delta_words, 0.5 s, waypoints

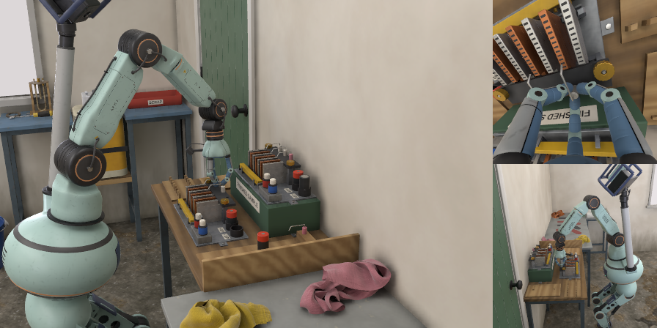R -106 697 1827, 5 99 -14, 50 9 86, 9, tips 0 -12 147, 10 6 146, -12 7 146. Base. Camera 782, 0 33 94, 100 1 0

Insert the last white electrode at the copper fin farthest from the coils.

R right 0 open 17t500490500i509505500m491505500
